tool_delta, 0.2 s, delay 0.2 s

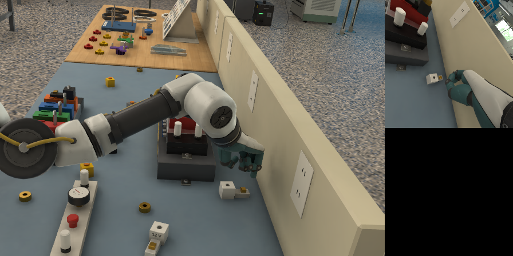R 138 482 749, 13 99 -10, 62 0 79, 13, tips 37 83 86, 22 116 119, 4 106 125, -10 38 59, -21 38 55. Base. Camera 564, 4 44 90, 100 -10 0

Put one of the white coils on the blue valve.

R509525498501488507499t501500500i500499500m500500500r500500500l500500500 B500500500
